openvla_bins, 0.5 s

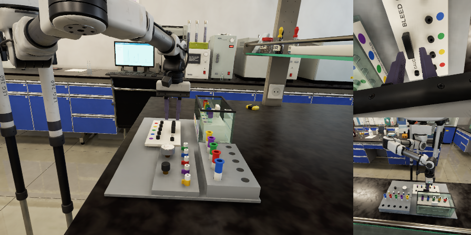R -15 -5 763, -4 95 31, -100 -4 0, 26. Base. Camera 302, 4 -95 -30

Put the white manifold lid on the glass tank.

130 130 126 128 128 128 61 128 128 128
